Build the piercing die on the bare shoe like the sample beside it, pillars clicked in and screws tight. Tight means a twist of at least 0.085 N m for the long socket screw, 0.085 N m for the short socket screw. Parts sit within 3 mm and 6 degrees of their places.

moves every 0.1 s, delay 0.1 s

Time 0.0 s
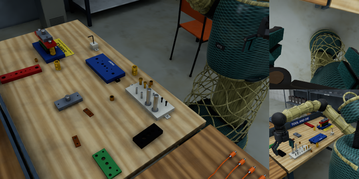C543 R616620422500600500448500585112e532568508

hold
B500500497
B500500489
B500500477
B500500466
B500500456
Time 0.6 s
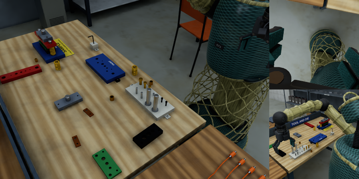C543 R610620424500600500452500588112e531568512

R499500501 B500500447
B500500438
B500500431
R500499501 B500500427
B500500424
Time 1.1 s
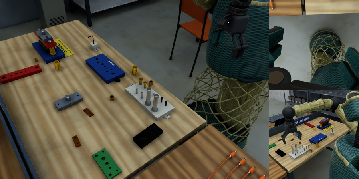C543 R585620438500600500473500596112e527568540

R500500500 B500500422
B500500421
B500500423
B500500427
B500500432
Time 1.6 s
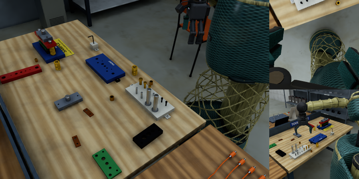C543 R557620464500600500502500600112e532568578

B500500438
B500500446
B500500456
R501500499 B500500466
R501500498 B500500477
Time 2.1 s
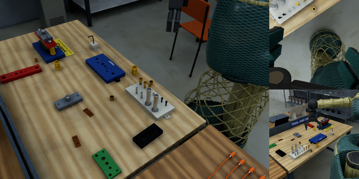C543 R544620487500600500522500598112e543568606

B500500488
R500500498 B504500497
R500500499 B515500500
B530500501
B543500500
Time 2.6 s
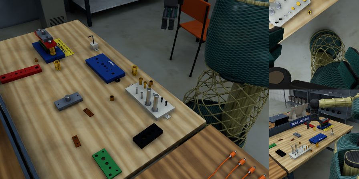C543 R539620491500600500525500597112e543568611

B551500500
B556500500
B557500500
B554500500
B545500500
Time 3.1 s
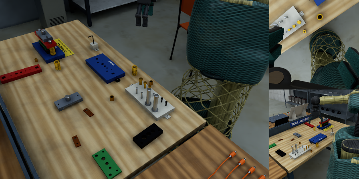C543 R510620499500600500525500597112e517568618

B533500500
B519500500
B506500502
B500500509
B499500519
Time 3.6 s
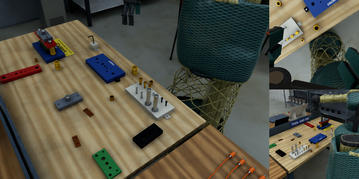C543 R499620501500600500525500597112e502568622

B500500529
R499501499 B500500538
B499500547
R502499498 B499500555
B500500562
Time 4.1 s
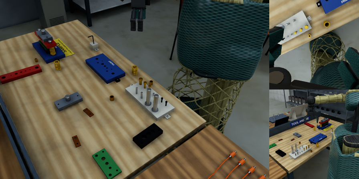C543 R507620485500600500511500599112e495568608

B500500568
B500500572
R501500500 B500500577
B500500579
B500500581
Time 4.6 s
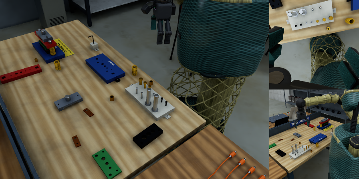C543 R530620459500600500484500599112e486568574

B500500581
B500500579
B500500576
B500500572
B500500568
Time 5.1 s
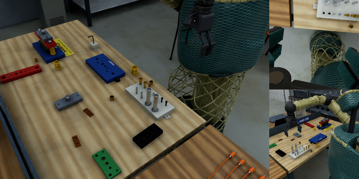C543 R562620437500600500456500590112e486568535

B500500561
B500500555
B500500547
B500500537
B500500528
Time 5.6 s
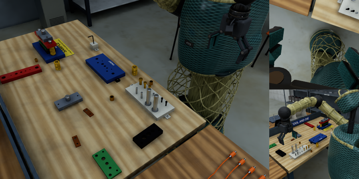C543 R587620429500600500438500579112e493568506

R499500501 B500500518
B500500508
R498499501
hold
R500500500
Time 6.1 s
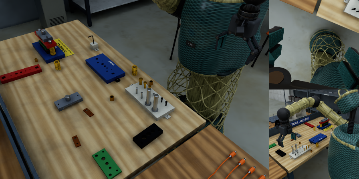C543 R592620428500600500435500576112e496568499

hold
hold
hold
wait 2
R500500498499500500500
R499501495497500499500
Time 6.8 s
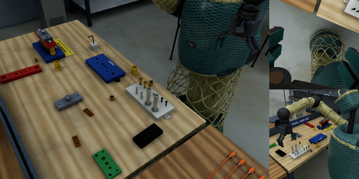C543 R592620428500600500435500576112e496568499

R499502492496499499500
R498502489495499499500
R499502486493499498500
R498502483491499498500
R497502481489498497500
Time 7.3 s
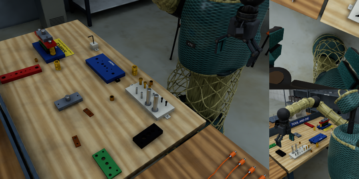C543 R592621423502600492434508575112e494569500

R496502478488497497500
R496500476487497497500
R496498473485497497500e491503505
R495497472484496497500e490504506
R495496471483494498500e488507506
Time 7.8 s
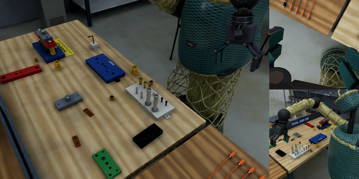C543 R590622410508595470431527567112e490572501

R495493470481493498500e488509505
R496490470480493498500e486509507
R496487471479492498500e486509507
R497485472477490498500e485511507
R497482475477489499500e484512508
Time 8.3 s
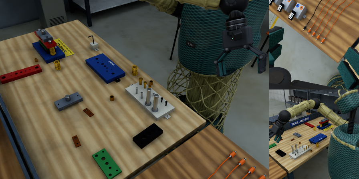C543 R587617394517579441425549544112e484577504

R498479479476488500500e484512509
R499475482475487501500e484512509
R500472487474486501500e483513510
R501471492474485502500e483514510
R502468498473484504500e482515511
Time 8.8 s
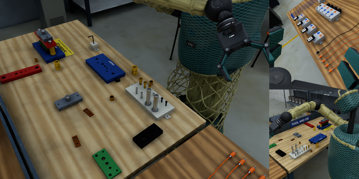C543 R586606383533548419419559502112e476583508

R504467505472483505500e482517511
R504468511472483506500e483516512
R504469517472482507500e482517513
R504472524472482509500e482518513
R505478530472482511500e482519514
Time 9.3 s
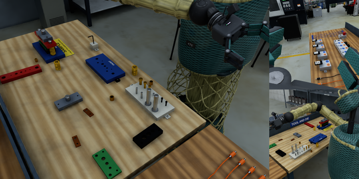C543 R588589387557511418422538451112e467589515

R504484534473481512500
R503491538474481513500
R502498542474481515500
R501507543476481517500e485517515
R499515543477481518500e486516515
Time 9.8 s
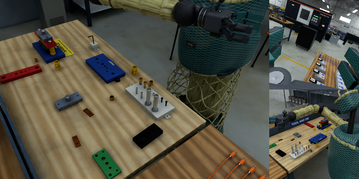C543 R590582406581492442441487420112e458598524

R495524543478481519500e486517516
R491530543479482520500e487517516
R487536540481483522500e488515516
R484541537482483523500e489514516
R480545534484484524500e490515515
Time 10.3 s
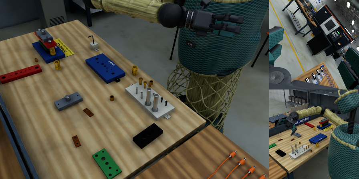C543 R586595428595508471482440422112e451606533

R475548531486485524500e490514516
R471549528487486524500e491512516
R467549524489487525500e492510516
R463549521490488525500e493510515
R460546518492489525500e493509515
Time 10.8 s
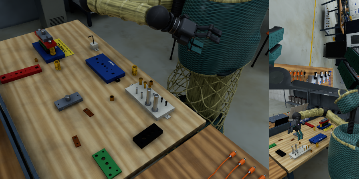C543 R572621445589545490531425442112e446615542

R458543516493490525500e494508514
R457540514495491524500e494508514
R455536513496492523500e495508513
R454533511497494523500e495507513
R455529510498495522500e496507511
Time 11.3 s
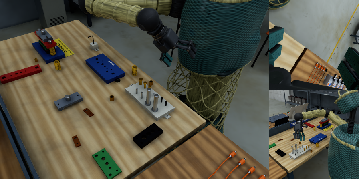C543 R549644453563577496570441460112e442621550

R456525509498496521500e496507512
R458521509499496519500e497504511
R460518509500497518500e497505510
R463514508500498517500e498505508
R465512508501498516500e498505507
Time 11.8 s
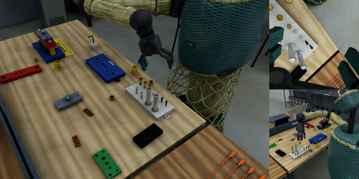C543 R526657459533594497589468467112e440625557

R469509508501499514500e498502508
R472507507501500512500e498502508
R475505506501500511500e499503505
R479504505501500509500e499504504
R484503504501500507500e499502504
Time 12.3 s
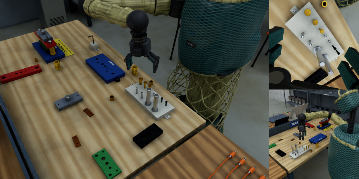C543 R509662463509600499594491468112e439628562

R488502503501500506500e499500503
R492501503e500502501
R496500501500500502500
R498500500
hold
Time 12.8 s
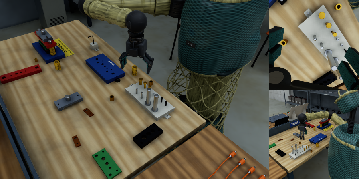C543 R503663464501600500595499468112e438629563

hold
hold
R504512500500506501460e501488501
R507523500500513501460e501488501
R508528500500516500460e500500500
R507528499500516500460e500510496
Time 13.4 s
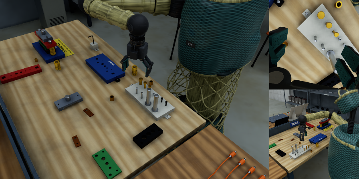C543 R504667464499600500593501462102e438626563

R506523499500514500460
R506518500500511500463
R504509500
hold
R500500500
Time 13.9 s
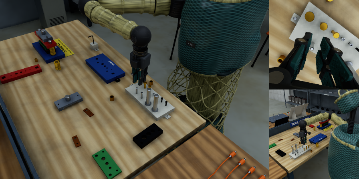C543 R507679464499600500580501440020e438629562

R500500500500501500500
hold
R500500499500500500500
R500501499
R498508497
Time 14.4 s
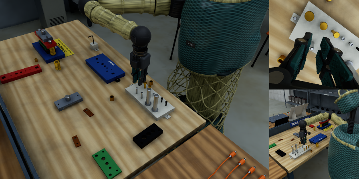C543 R507679464499600500580501440021e438629562

R497516494e500511497
R497520494e500513497
R498519497e500511499
R500515499e499510501
R500512500
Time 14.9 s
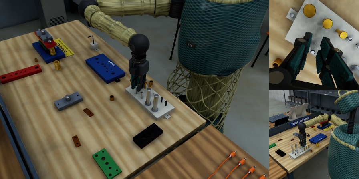C543 R506688462500600501580501440020e438634561

hold
R501503500
hold
hold
R500500500500500500480
hold
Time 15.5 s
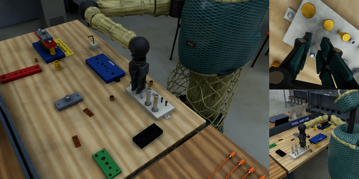C543 R506690462499600500580501440021e438636561

hold
hold
R500497500
R500486500
R499475502e500489502
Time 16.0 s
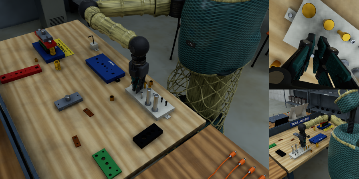C543 R506690462500600500580501440009e438635561

R490473512
R479478523
R471487533500501499500e494496548
R468495538e495503555
R466499539501502500500e497504557
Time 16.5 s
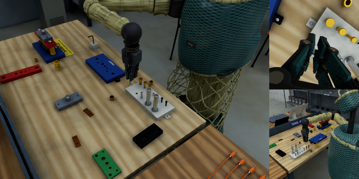C543 R496679473500600500580500439009e437630574

R466499539e500502556
R467499539e503502554
R467499539500501500500e506503554
R466499538500502500500e508503554
R465499539501502500500e510502553
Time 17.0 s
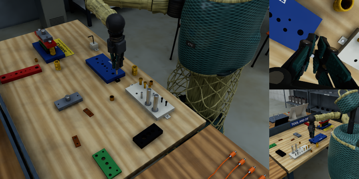C543 R478679495500600499578499437009e438632605

R466499539e512502551
R467500539501501501500e514503549
R468500538500502501500
R469499535
R473500531501501500500
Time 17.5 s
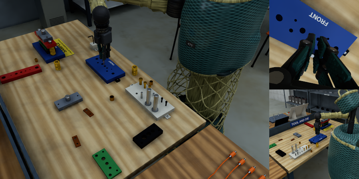C543 R460679516500600499576499435009e446633633

R478502526501501500500
R485507517
R491510510
R497507504
hold
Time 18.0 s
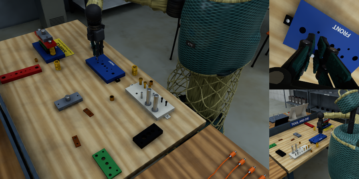C543 R451682527501600500576500435009e452634646

hold
R500500499
hold
hold
R501499499
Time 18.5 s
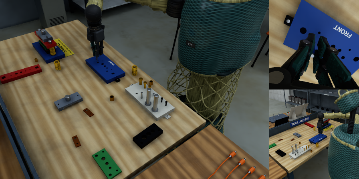C543 R450682527500600500576500434009e452634646

hold
hold
hold
R501502499500500501500
R501505499501500501500
R501505499501500501500e498506497
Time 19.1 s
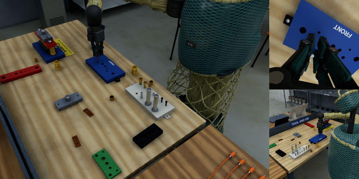C543 R451683526500600500575501434009e452634646

R501504499e500504500
R501505500e500502501
R501504500
R501505500
R500506500
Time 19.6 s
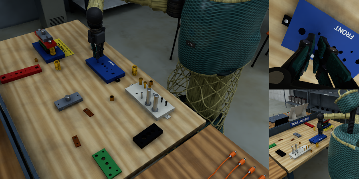C543 R451685526499600501575501434009e451635646

R500506500
R500506499
hold
hold
R501504500
hold
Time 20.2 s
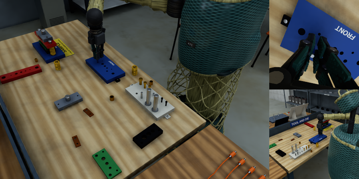C543 R451686526499600501575502434009e451636646

hold
R500507500
R500509500
R500510500
R500509500
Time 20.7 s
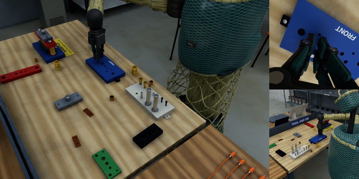C543 R451687526499600501575501434009e451636646

R501507500
R501507500
hold
hold
R500504500
R500500500
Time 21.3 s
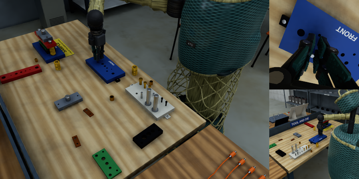C543 R451688526498600500575502434009e452636646

hold
hold
hold
hold
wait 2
R501500500500500500511
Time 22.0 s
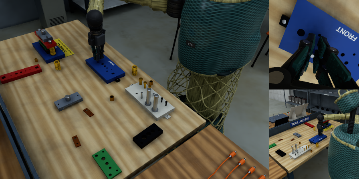C543 R451688526499600501576501434009e451636646

hold
hold
hold
R500493500
R500480500
